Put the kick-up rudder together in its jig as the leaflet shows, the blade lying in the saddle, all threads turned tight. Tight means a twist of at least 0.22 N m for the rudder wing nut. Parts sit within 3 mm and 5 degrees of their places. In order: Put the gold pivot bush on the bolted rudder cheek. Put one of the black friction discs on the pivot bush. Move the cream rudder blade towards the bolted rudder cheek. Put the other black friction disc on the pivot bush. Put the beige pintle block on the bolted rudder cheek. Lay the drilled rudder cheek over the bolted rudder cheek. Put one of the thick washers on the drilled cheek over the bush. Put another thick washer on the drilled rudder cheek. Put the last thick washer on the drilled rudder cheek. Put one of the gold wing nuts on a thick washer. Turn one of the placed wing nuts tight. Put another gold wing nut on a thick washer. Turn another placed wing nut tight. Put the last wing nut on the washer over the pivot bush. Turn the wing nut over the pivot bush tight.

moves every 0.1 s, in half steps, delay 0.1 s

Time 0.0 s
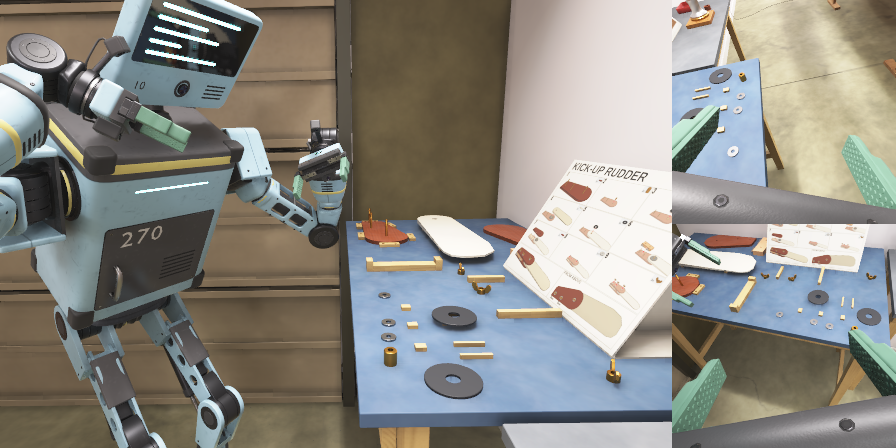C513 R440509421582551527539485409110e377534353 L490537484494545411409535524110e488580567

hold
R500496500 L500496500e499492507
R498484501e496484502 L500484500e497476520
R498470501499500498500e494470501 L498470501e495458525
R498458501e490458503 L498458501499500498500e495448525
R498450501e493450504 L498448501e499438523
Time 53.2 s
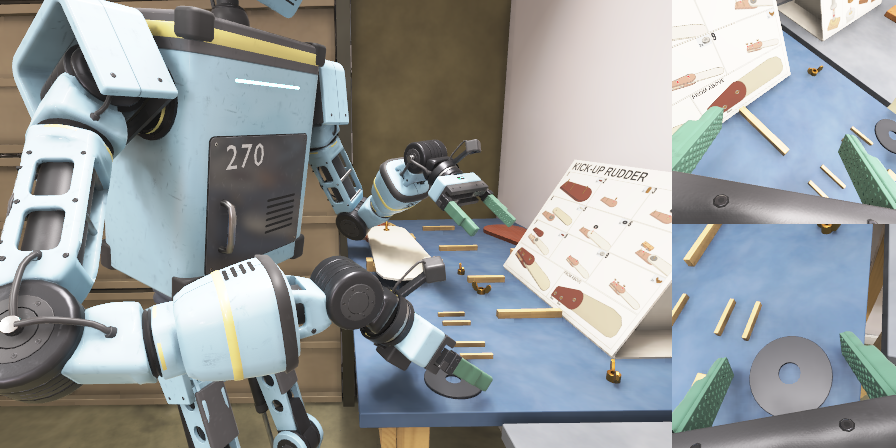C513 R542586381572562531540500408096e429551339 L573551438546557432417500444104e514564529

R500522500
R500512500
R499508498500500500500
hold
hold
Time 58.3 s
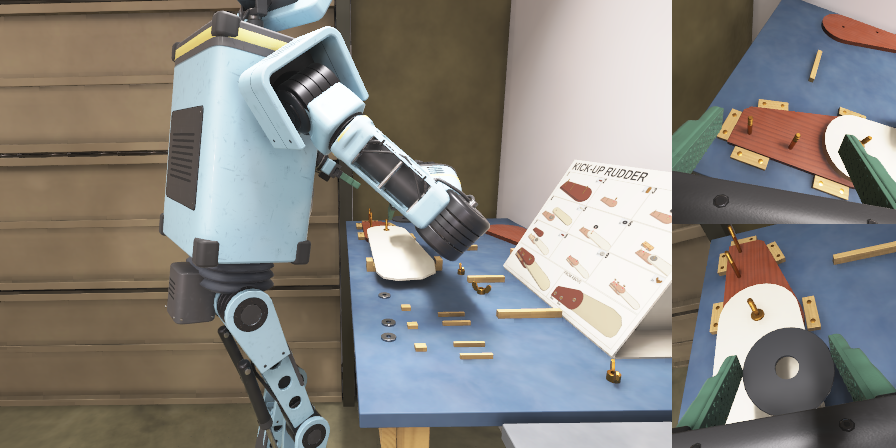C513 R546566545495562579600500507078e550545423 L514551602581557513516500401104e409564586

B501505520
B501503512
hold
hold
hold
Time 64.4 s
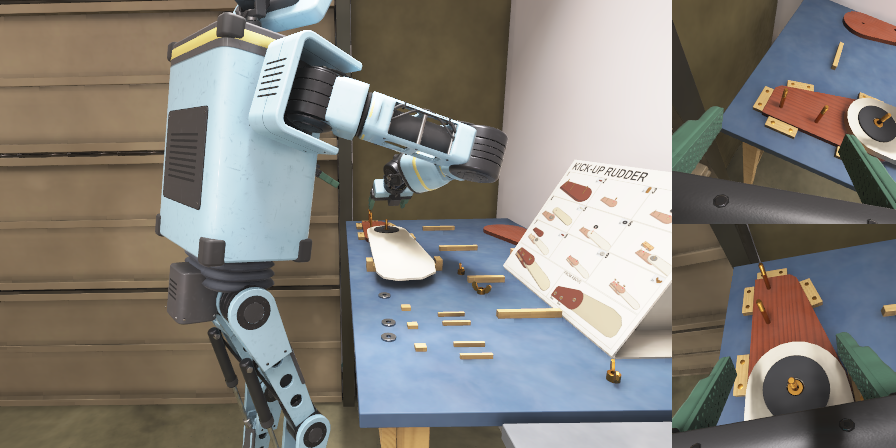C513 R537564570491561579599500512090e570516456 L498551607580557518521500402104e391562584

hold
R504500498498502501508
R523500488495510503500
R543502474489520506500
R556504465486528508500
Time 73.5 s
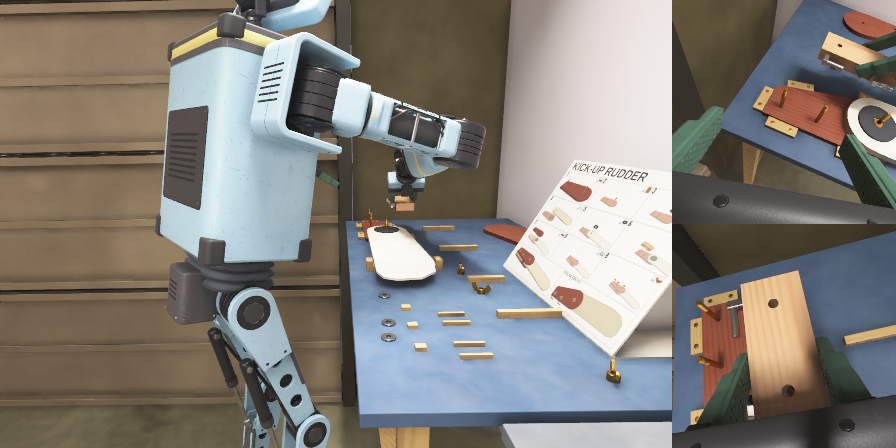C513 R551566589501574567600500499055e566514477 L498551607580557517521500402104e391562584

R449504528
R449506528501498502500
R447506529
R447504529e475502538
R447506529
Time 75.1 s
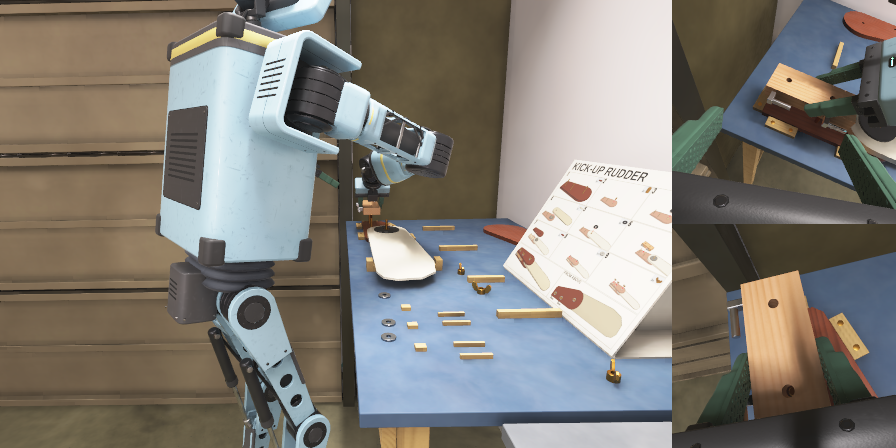C513 R527571602499574567600500501055e555520494 L498551607580557517521500402104e391562584

R500512500
hold
hold
hold
R500518500
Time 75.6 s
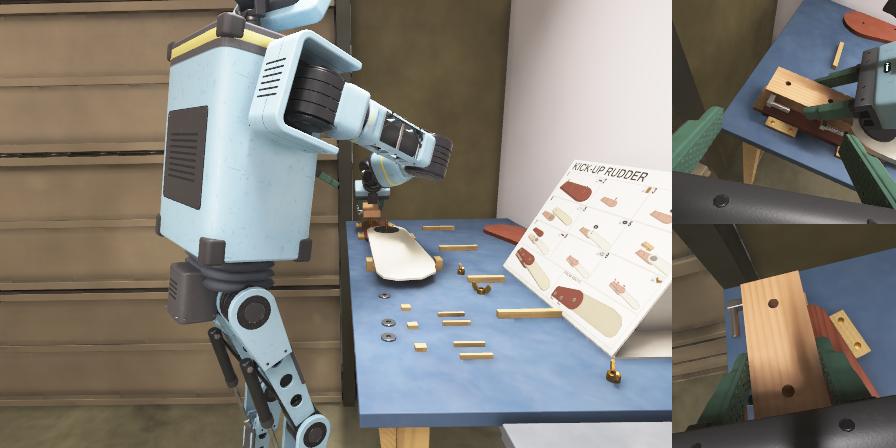C513 R527573603499574567600500501055e554520494 L498551607580557517521500402104e391562584

R500536500
R499544498
R501542497
R500534500
R500526500
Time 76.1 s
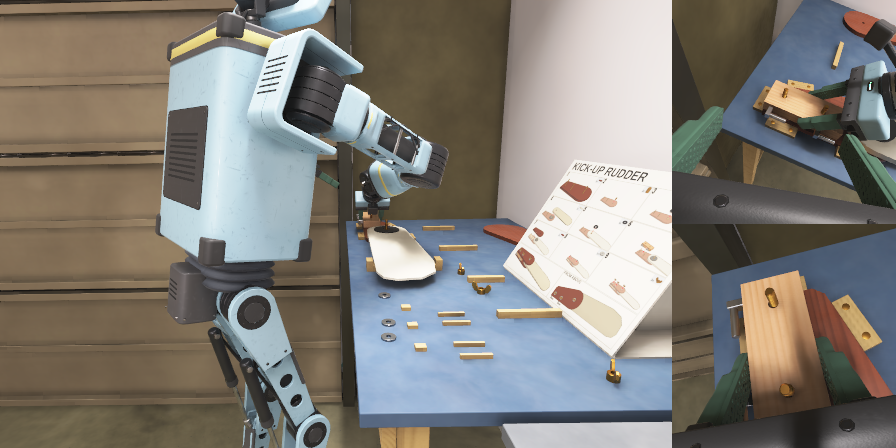C513 R527584602499574567600500501055e551526494 L498551607580557517521500402104e391562584

R500512500
hold
hold
R499506498500500500514
hold
hold
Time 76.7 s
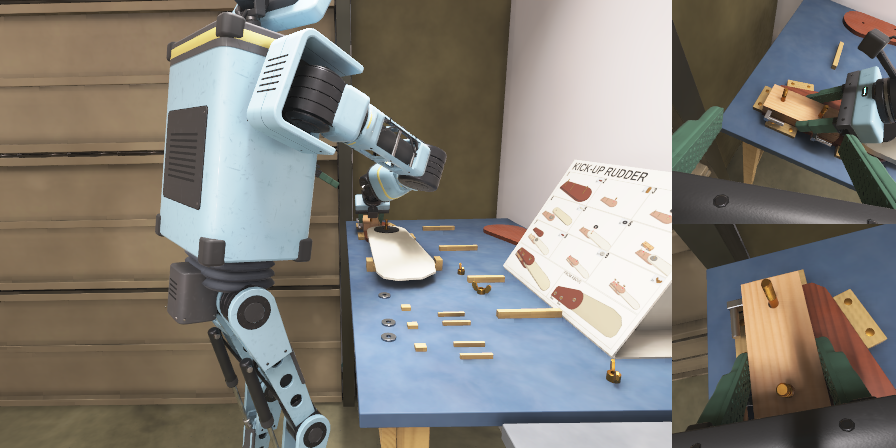C513 R527585603499574567600500501056e551527494 L498551607580557517521500402104e391562584

R501498502
hold
hold
hold
R500464500e514478501 L522500499500500500506
R500428500e523460501 L542500498
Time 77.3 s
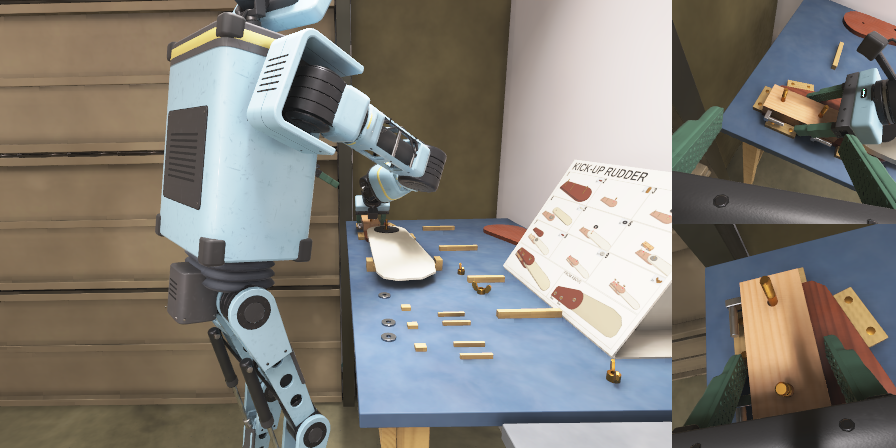C513 R527585602499574567600500501069e551527494 L498551607580557518521500402105e391562584

R504406495e528450496 L546498498499500503500
R509406484500504500500e532452487 L538500498
R527432453502508499500 L521500498500500500500
R545466423504514498500
R554482407506516499500
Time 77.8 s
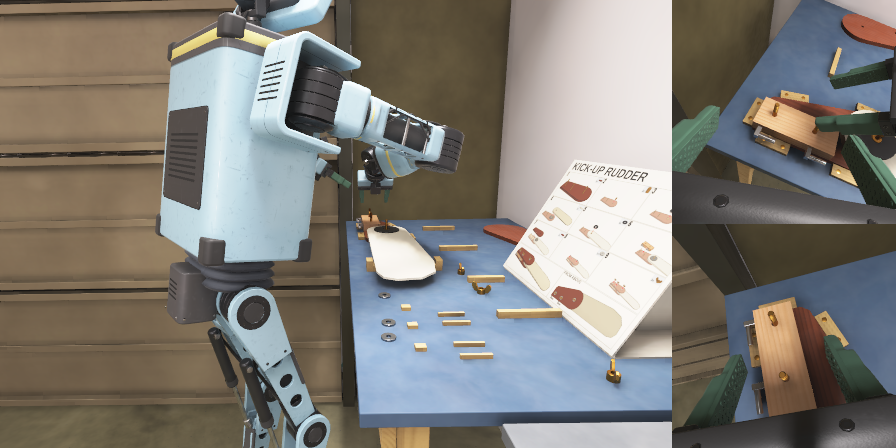C513 R533563593504573568600499495069e562517485 L508551607580558517521500402110e402564586

R557486403508516498500
R557486403507518496500e533500401
R555486404505518497500e527494399
R555486404506516499500e519494396
R555486404508516498500e512496391
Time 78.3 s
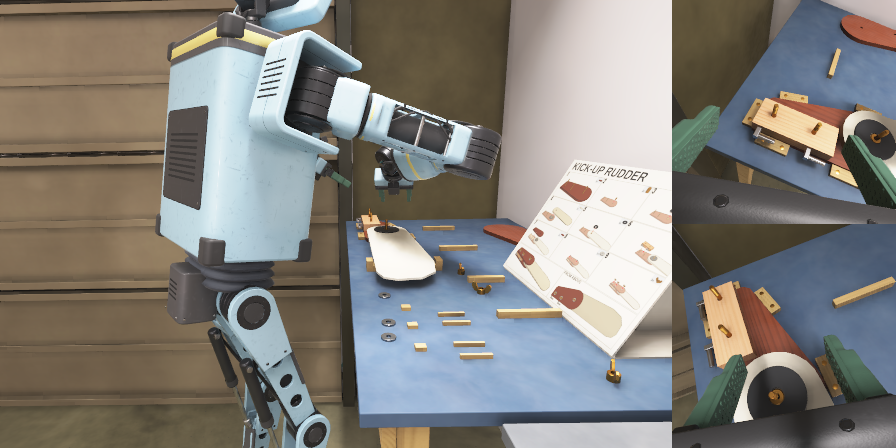C513 R546559569516569571598498480069e569517462 L508551607580558517521500402110e402564586

R556484406508516498500e506492392
R555486404508516498500e499486389
R555486404508516498500e492482388
R555484404508516498500e483478389
R554484407508514498500e476474392
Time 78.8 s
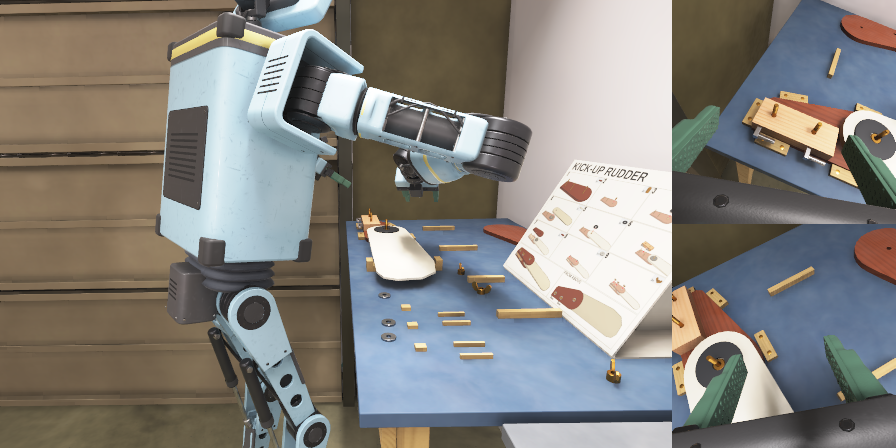C513 R561554543528562573594499465069e570514432 L508551607580558517521500402110e402564586

R551484413508514498500e472472402
R537490434506510499500e474476427
R525492457504506498500e482482453 L501500502
R514496479502504499500
hold
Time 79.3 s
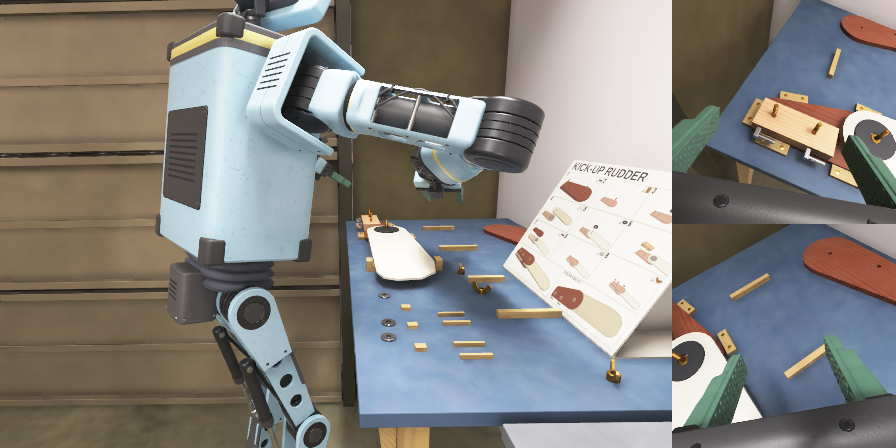C513 R572551524536558573590500456069e563507408 L508551607580558517521500402110e402563586

hold
hold
B498497498
B492491494
B485484490
B482481489
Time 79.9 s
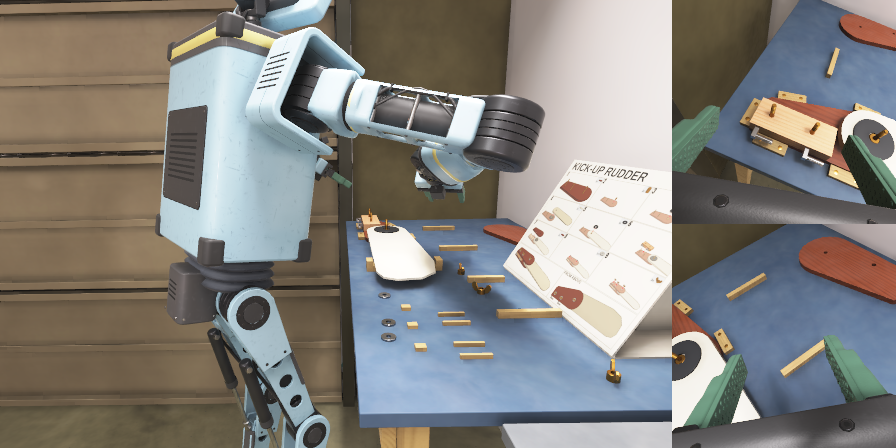C513 R572551522537558573589500455069e562507406 L509552605580558516520500402110e403563584

B485484491
B492492495
R500502509500500500500 B499499496
B502501492
B501501486
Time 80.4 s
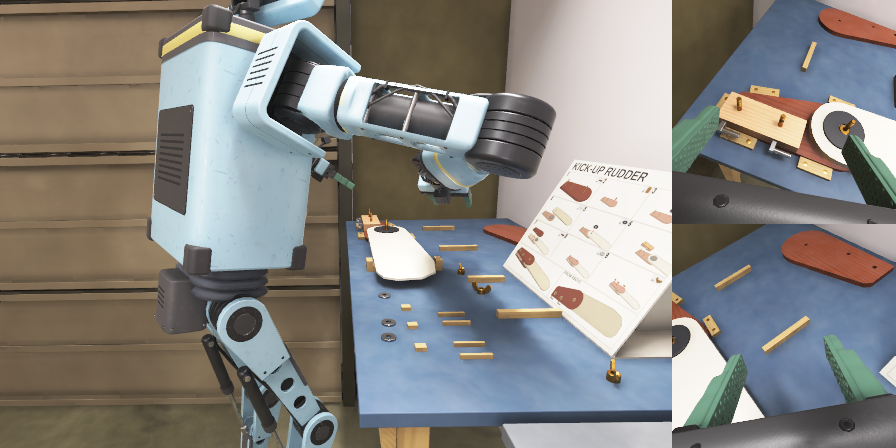C513 R572551509539557572588500452069e558507393 L511551594580558514517500402110e406563577

B500500479
B500500473
B500500467
B500500461
B500499455
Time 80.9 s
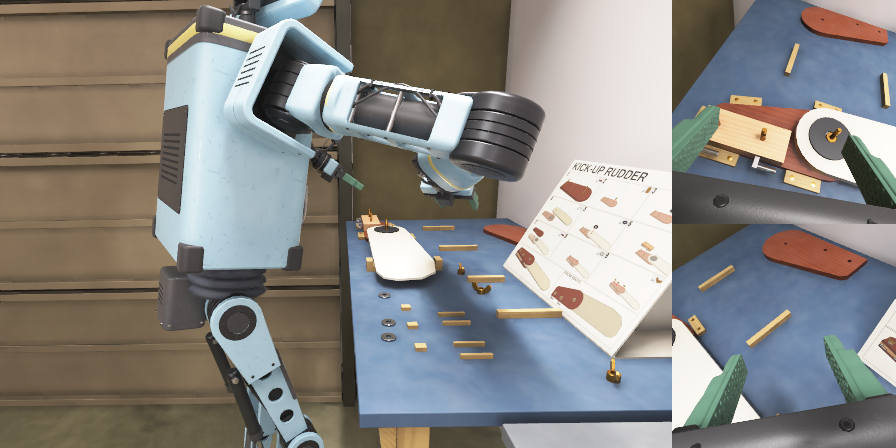C513 R574551498545557568584500445069e550507384 L520551588581558507509500400110e413563581

B500499450
B500499446
B500500441
B500500436
B500500432
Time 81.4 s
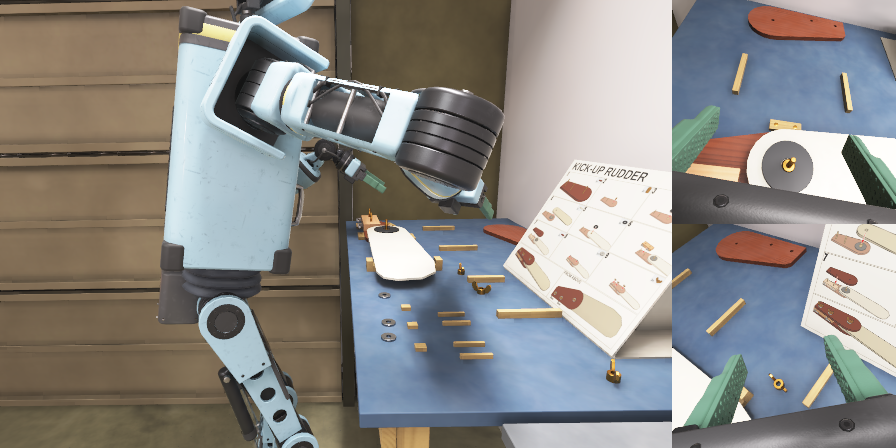C513 R574551470559557557569500428069e523507362 L542551570581558489487500401110e438563586

B500499429
B500499426
B500500423
B500500421
B500500419
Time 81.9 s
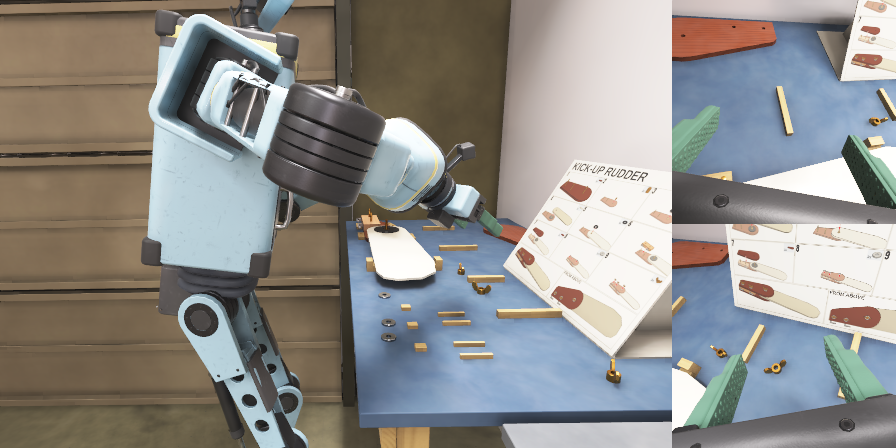C513 R566551439571557540549500413069e493507349 L560551543576558469462500407110e461563586

B500499417
B500499416
B500499416
B500500417
B500500417
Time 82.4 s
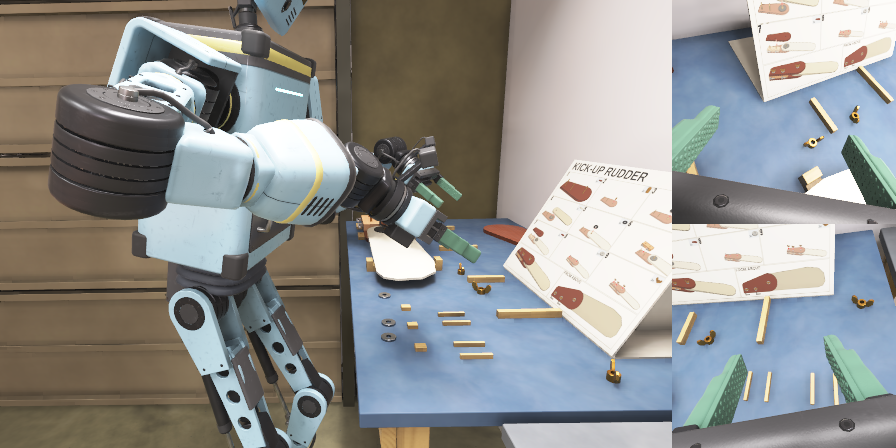C513 R546551404580557516519500402069e448507341 L573551505562558447435500424110e492563577

B500500417
B500499419
B500499421
B500500424
B500500427
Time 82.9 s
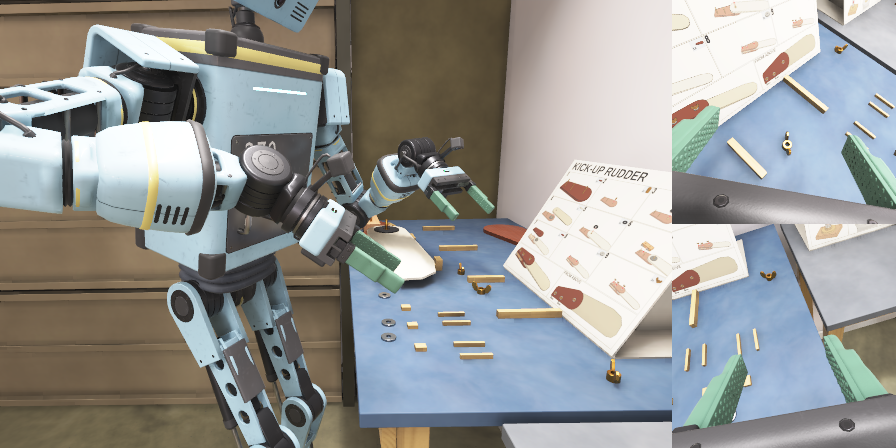C513 R516551378581557490488500401069e404507349 L573551466543558430415500448110e519563558

B500499430
B500499433
R499500498 B500500437
B500500442
B500500447
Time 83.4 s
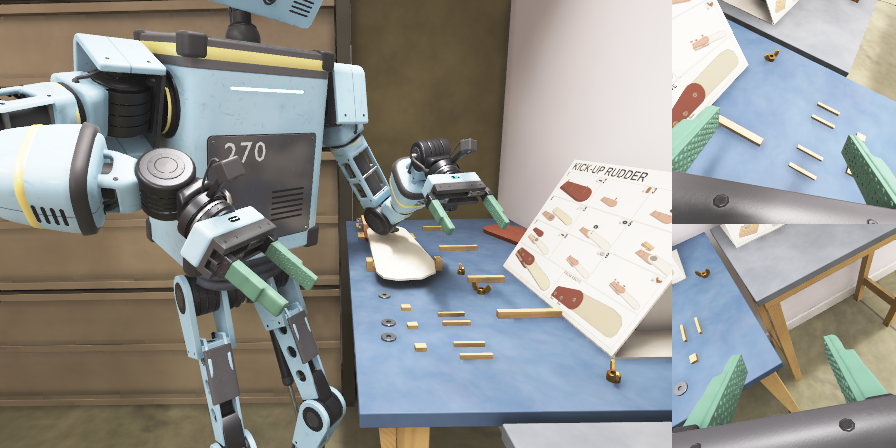C513 R486551364576557469462500407069e370507365 L564551434523558422404500472110e536563537

B500500452
B500500457
B500499462
B500499468
B500500475
